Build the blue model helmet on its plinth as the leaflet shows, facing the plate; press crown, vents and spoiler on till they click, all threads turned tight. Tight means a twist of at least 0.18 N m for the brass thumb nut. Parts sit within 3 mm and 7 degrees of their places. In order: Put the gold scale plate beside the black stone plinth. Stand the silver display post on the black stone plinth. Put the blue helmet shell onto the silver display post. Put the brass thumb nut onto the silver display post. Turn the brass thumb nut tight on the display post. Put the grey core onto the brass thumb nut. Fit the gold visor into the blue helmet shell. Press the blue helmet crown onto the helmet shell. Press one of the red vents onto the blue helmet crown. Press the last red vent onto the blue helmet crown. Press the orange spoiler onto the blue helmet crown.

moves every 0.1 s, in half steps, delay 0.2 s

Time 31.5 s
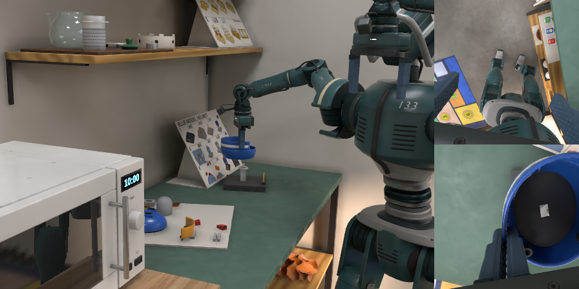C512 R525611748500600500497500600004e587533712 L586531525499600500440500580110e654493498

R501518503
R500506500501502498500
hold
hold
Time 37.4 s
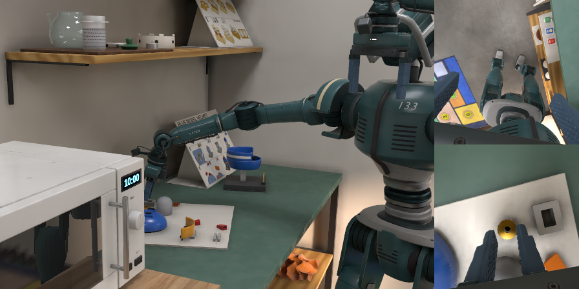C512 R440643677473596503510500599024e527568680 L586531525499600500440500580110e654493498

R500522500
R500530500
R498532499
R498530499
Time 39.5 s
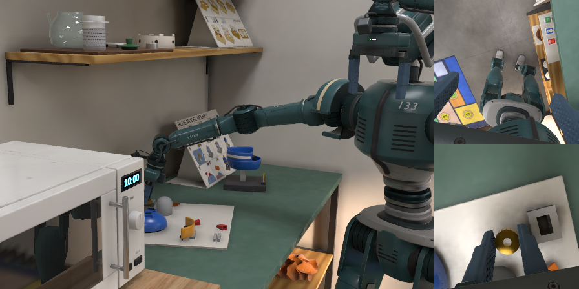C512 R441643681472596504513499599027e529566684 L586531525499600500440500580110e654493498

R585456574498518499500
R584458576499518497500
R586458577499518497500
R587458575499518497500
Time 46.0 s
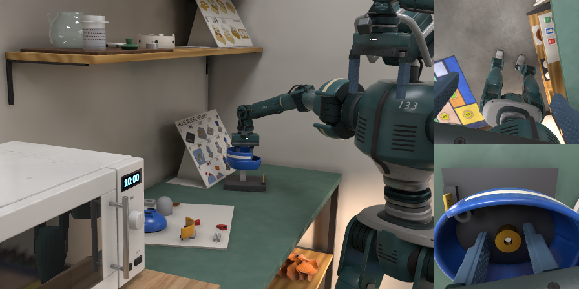C512 R529634765500600500401500483040e579556714 L586531525499600500440500580110e654493498

R500500500500504500460
R500500500500512500500e505504498
R500500500500536500500
R500500500500564500500
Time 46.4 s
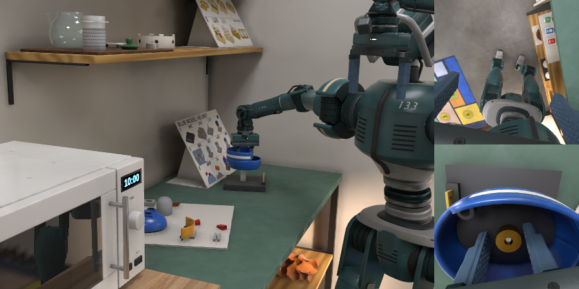C512 R529634765500600500401500484031e579557714 L586531525499600500440500580110e654493498

R500500500501588498500
R500500500501600498500
R502500501501606498500
R502500501501606498500e501496498
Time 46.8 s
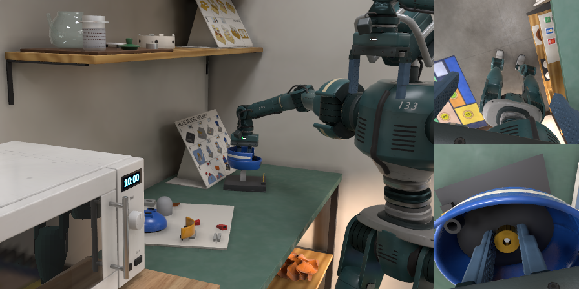C512 R528634765500600500407500537026e578555714 L586531525499600500440500580110e654493498

R503500499499606497500
R503500499499606497500
R503500499499606497500
R504500497499608497500
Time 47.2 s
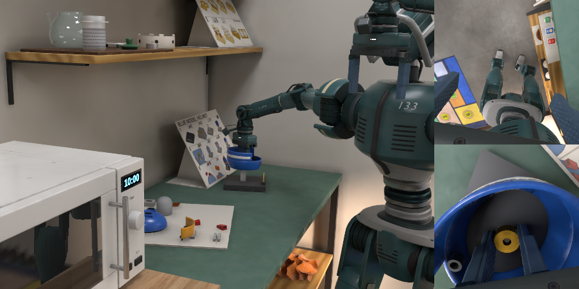C512 R528634765499600500463499593026e578554714 L586531526499600500440500580110e654493498

R504500497498606499500
R502500496498604499500e496494500
R501500498497606496500
R499500497496606498500
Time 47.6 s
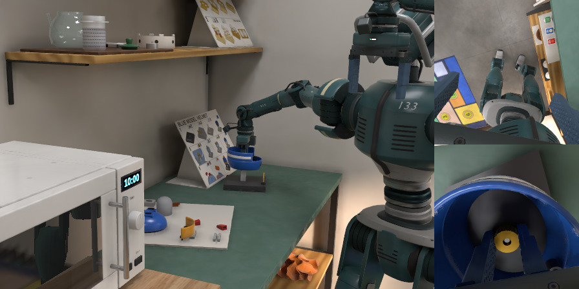C512 R528634765499600501543500590026e577552713 L586531526499600500440500580110e654493498

R499500497498606499500
R499500497499606497500e496492495
R499500497499606497500
R499498497498606499500
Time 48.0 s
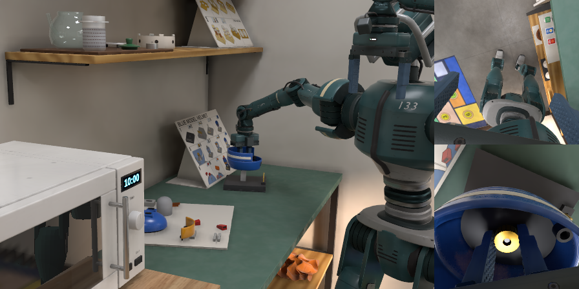C512 R528634765500600500595500530026e575550713 L586531526499600500440500580110e654493498

R501498498500606500500
R501498498498606499500
R501498498498606499500
R499498497499606497500e490494497
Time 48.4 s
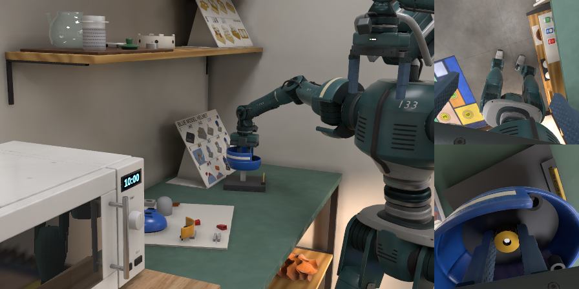C512 R528634765499600501587501452026e573548712 L586531526499600500440500580110e654492498

R499498497499608497500
R501498498498606499500
R502498496498592499500
R502498496496576498500
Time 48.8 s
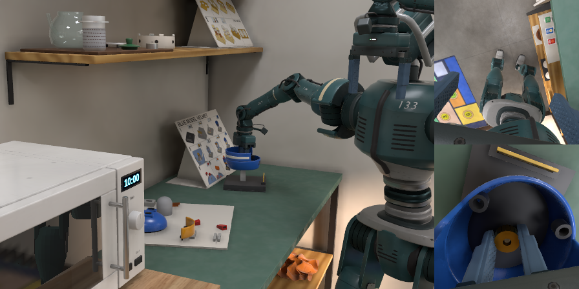C512 R528634765500600501524501403026e571546712 L586531526499600500440500580110e654493498

R502498496496544498500
hold
hold
R500498496498502499514
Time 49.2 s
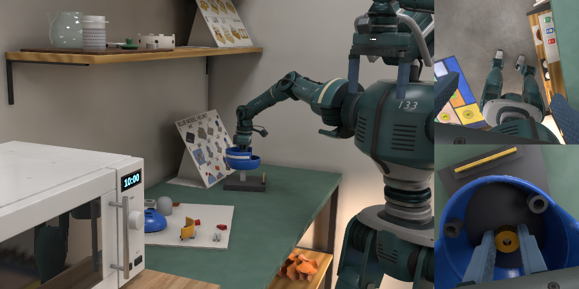C512 R528634765500600501479501402026e569545711 L586531526499600500440500580110e654493498

R500498496498504499500
R500498496497500501500
R500500500497490501500
R501500503500462500500
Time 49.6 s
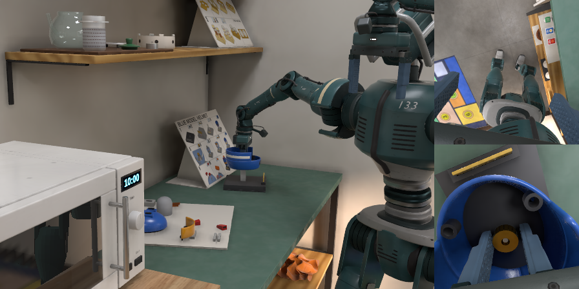C512 R528634765500600501477501403040e569545711 L586531525499600500440500580110e654493498

R500500500500434500500
R501500498500410500500e516510504
R502500501502396501500
R502500501502390501500
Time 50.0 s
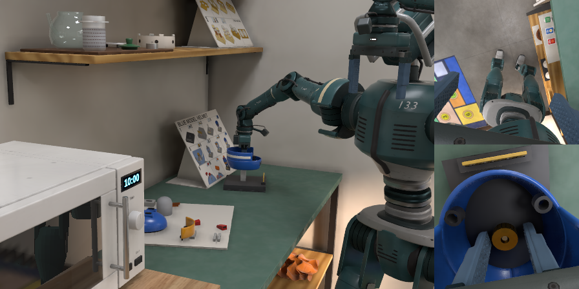C512 R528634765500600500513500401040e571546712 L586531525499600500440500580110e654493498

R500500500500388500500
R500500500500388500500
R499500502499388502500
R500500500499390502500
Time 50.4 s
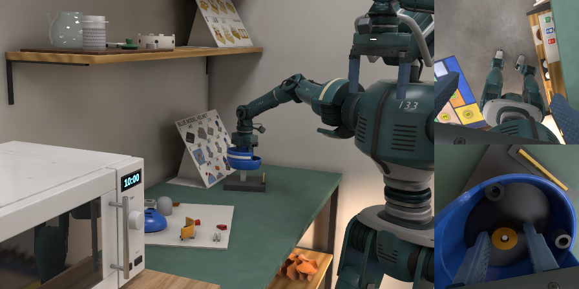C512 R528634765500600500583500444040e573548712 L586531525499600500440500580110e654493498

R502500501502390501500e515514506
R502500501502390501500
R500500500499388502500
R500500500500388500500
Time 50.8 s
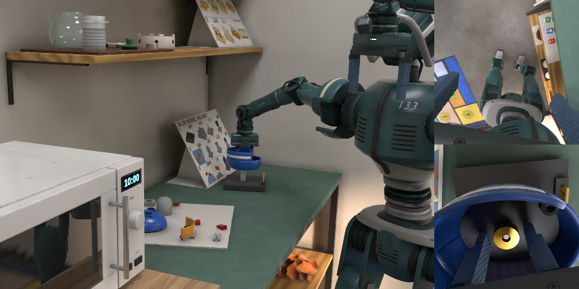C512 R528634765500600500597500525040e576551713 L586531525499600500440500580110e654493498

R500500500502388501500
R500500500499388502500
R502500501499390502500
R500502500500390500500
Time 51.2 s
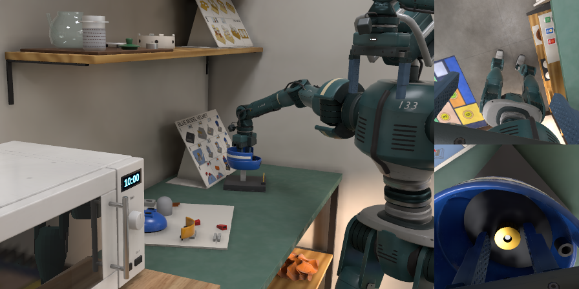C512 R528634765500600500543500590040e577553713 L586531525499600500440500580110e654493498

R500502500500390500500e508512502
R500500500499388502500
R500498500499388502500
R500500500502390501500
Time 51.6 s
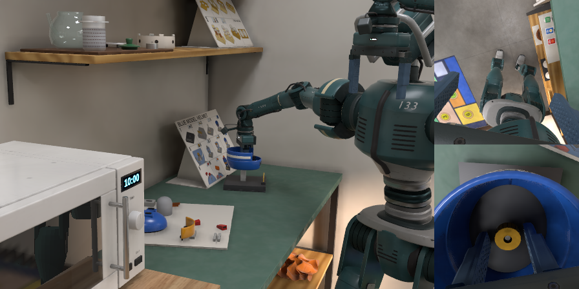C512 R528634765500600500461500592040e578555714 L586531525500600500440500580110e654493498

R500502500502390501500
R500500500499402502500
R500500500500422500500
R500500500500456500500
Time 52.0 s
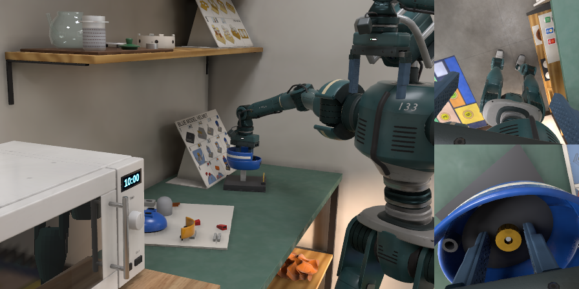C512 R528634765500600500405499532040e579556714 L586531525499600500440500580110e654493498

R500500500500484500500
hold
hold
R500500500500504500460
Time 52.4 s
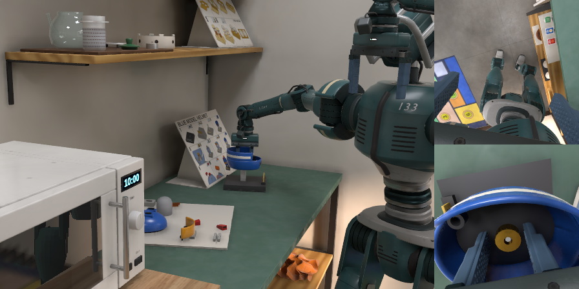C512 R528634765500600500400500504040e579556714 L586531525499600500440500580110e654493498

R500500500498512499500
R500500500498540499500e499504497
R500500500501568498500
R501500498501592498500
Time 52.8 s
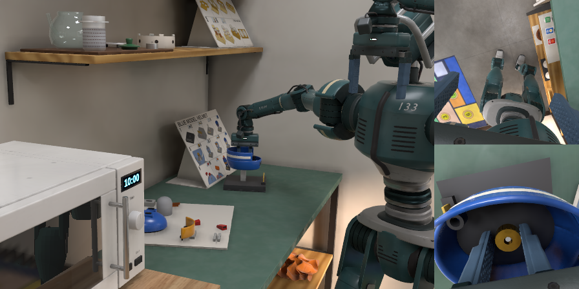C512 R528634765500600500401500513027e579557714 L586531525499600500440500580110e654493498

R503500499500606500500
R503500499500612500500
R503500499499614497500e496496500
R503500499499614497500
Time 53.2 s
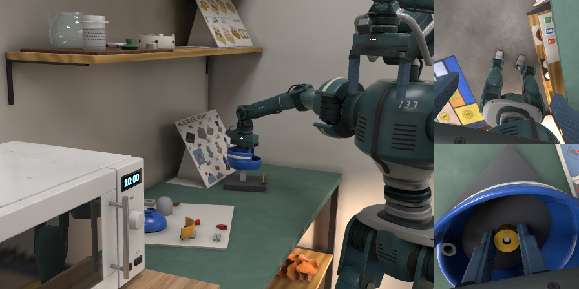C512 R528634765499600500435499576027e579554714 L586531525499600500440500580110e654492498

R503500499499614497500
R503500499497614496500
R501500498498614499500
R501500498498612499500
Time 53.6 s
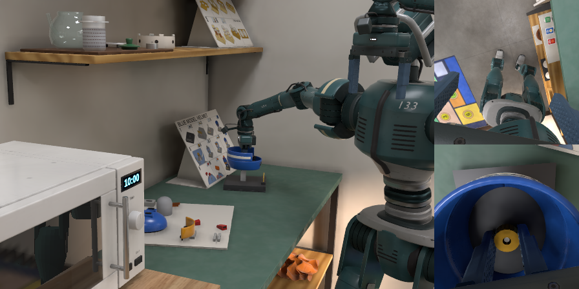C512 R528634765499600501517499599027e577553713 L586531525499600500440500580110e654493498

R501500498498614499500e494494499
R499500497499614497500
R499500497499614497500
R500500500498614499500
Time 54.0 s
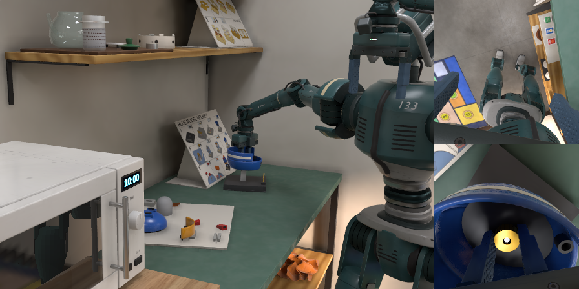C512 R529634765499600500586500551027e575551713 L586531525499600500440500580110e654493498

R500500500500614500500e496494500
R500500500501612498500
R501500498499614497500
R501500498499614497500
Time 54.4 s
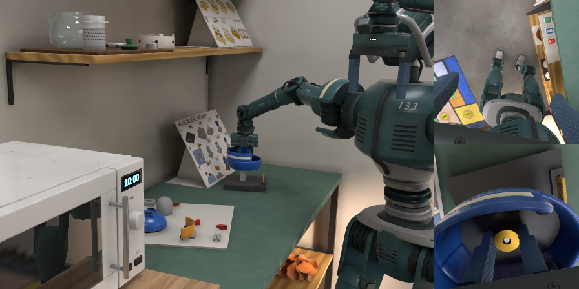C512 R528634765499600500594501466027e574549713 L586531526499600500440500580110e654493498

R501500498499614497500
R501500498496614498500
R501500498496612498500e488498496
R499500497498600499500
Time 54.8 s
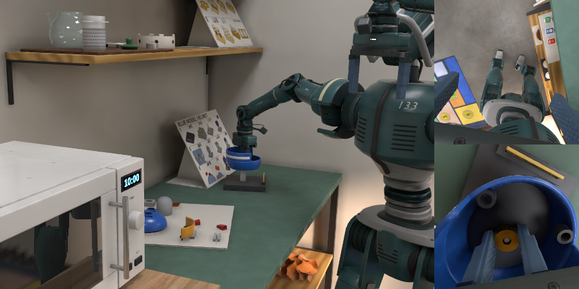C512 R528634765499600501535501406027e571546712 L586531525499600500440500580110e654493498

R500500496498580499500
R500500496498546499500
hold
hold
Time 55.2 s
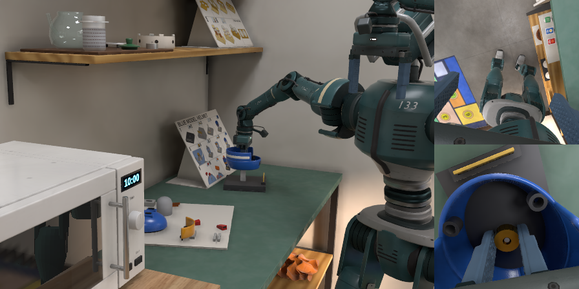C512 R529634765500600501467501405027e569544711 L586531526499600500440500580110e654493498

R499500497498502499513
R497500496498504499500
R498500499497500501500
R500500500497490501500
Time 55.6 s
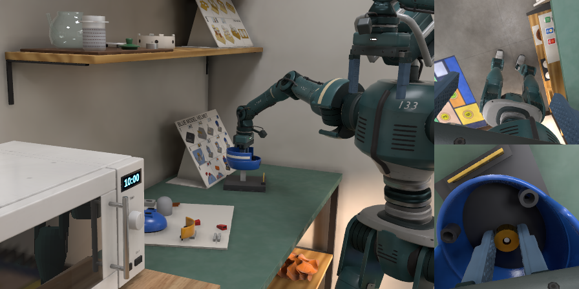C512 R529634765500600501464501407035e569545711 L586531525499600500440500580110e654493498

R500500500500462500500
R500498500502432501500
R500498500500406500500
R502500501500392500500e516512504
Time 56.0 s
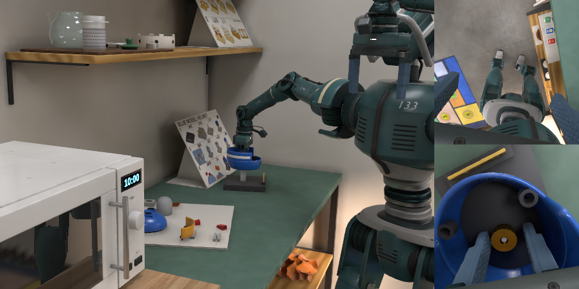C512 R528634765500600500483500401040e569545711 L586531525499600500440500580110e654493498

R502502501502386501500
R502500501500386500500
R500500500500386500500
R500500500499386502500
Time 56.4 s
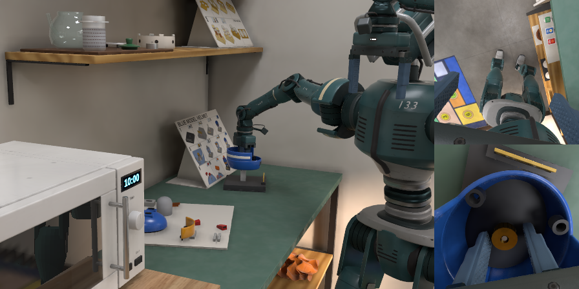C512 R529634765500600500561500421040e572548712 L586531526499600500440500580110e654492498

R500500500499384502500e514514503
R502500501502386501500
R500500500502386501500
R500500500499384502500
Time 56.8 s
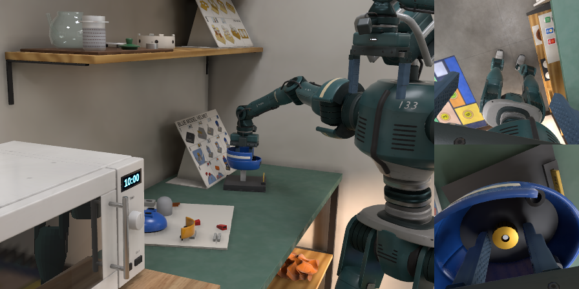C512 R528634765500600500600500497040e575550713 L586531525499600500440500580110e654493498

R500500500499384502500
R502500501500386500500e512516502
R502500501500386500500
R500500500499384502500
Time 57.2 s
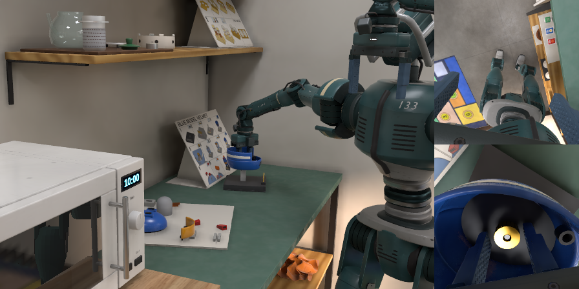C512 R528634765500600500565500576040e577553713 L586531525499600500440500580110e654493498

R500500500501384503500
R500500500501386503500
R500500500500384500500
R500500500500384500500
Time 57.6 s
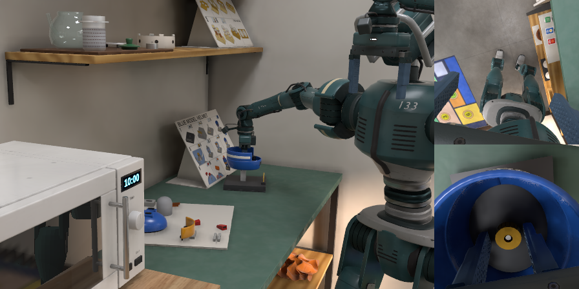C512 R528634765499600500482500598040e578554714 L586531525499600500440500580110e654493498

R500502500500386500500
R502500501500388500500
R500500500499400502500e507512499
R500500500499418502500
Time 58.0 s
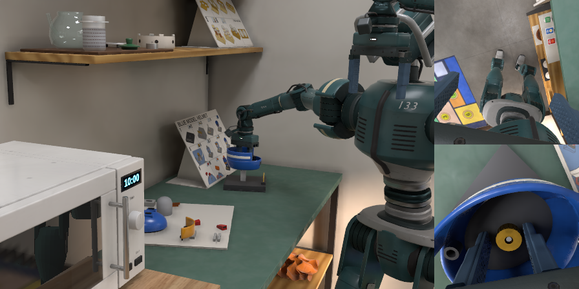C512 R529634765500600500413500549040e578556714 L586531525499600500440500580110e654493498

R500500500500452500500
hold
hold
hold
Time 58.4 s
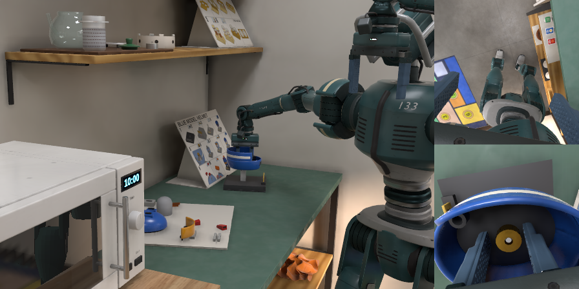C512 R529634765500600500400500501040e579557714 L586531525499600500440500580110e654493498

R500500500500504500460
R500500500500512500500
R500500500500538500500
R500500500500568500500
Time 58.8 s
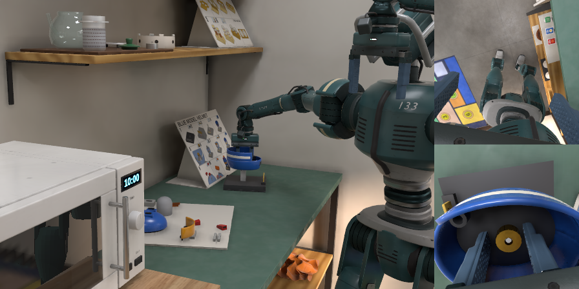C512 R529634765500600500400500503034e579557714 L586531525499600500440500580110e654493498

R500500500501592498500
R502500501501608498500
R502500501498614499500e498500499
R502500501498616499500
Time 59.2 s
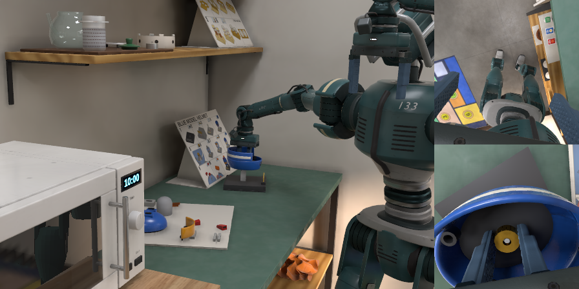C512 R528634765500600500418500557027e578555714 L586531525499600500440500580110e654493498

R503500499499616497500
R503500499499614497500
R501500498499614497500
R499500497501614498500
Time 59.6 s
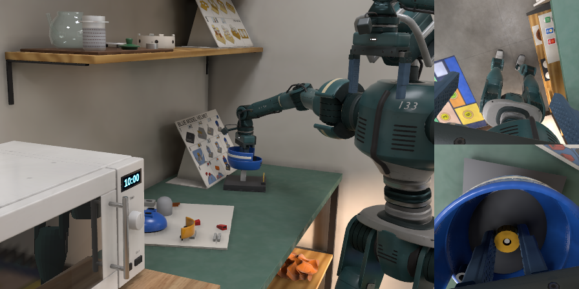C512 R528634765500600500492500600027e577554714 L586531525499600500440500580110e654493498

R498500499501616498500e496492498
R500500500498616499500
R500500500498616499500
R500500500501614498500
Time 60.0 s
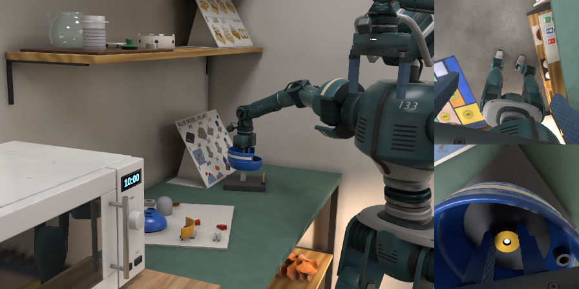C512 R528634765500600500572500569026e576552713 L586531525499600500440500580110e654493498

R501500498501614498500
R501500498499614497500
R501500498499614497500e492494498
R501500498499614497500
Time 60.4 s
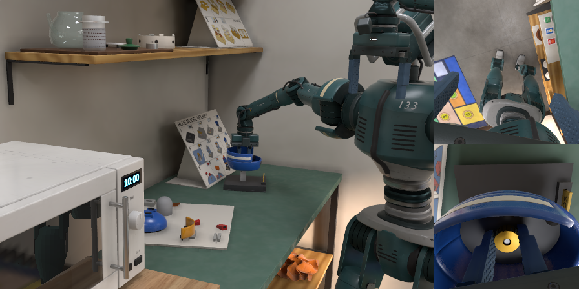C512 R528634765499600501599501489026e574549713 L586531525499600500440500580110e654493498

R501500498498614499500
R501500498496616498500
R501500498496616498500
R499500497497614496500
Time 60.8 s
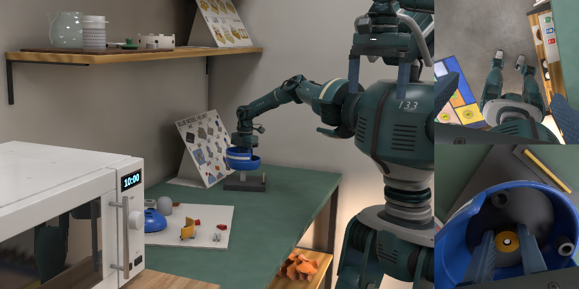C512 R528634765499600501555501416026e572547712 L586531525499600500440500580110e654493498

R500500496497600496500e487496495
R500500496498582499500
R499500497497546501500
R499500497497514501500
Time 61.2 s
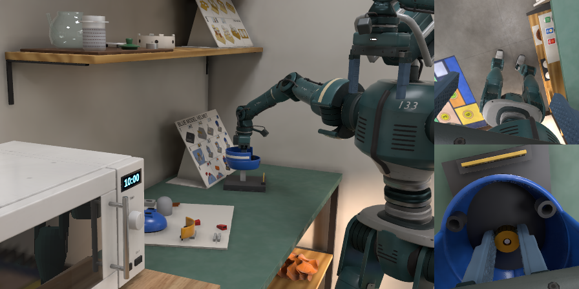C512 R529634765500600501477501403026e569545711 L586531525499600500440500580110e654493498

hold
hold
R497500496498502499514
R497500496498504499500
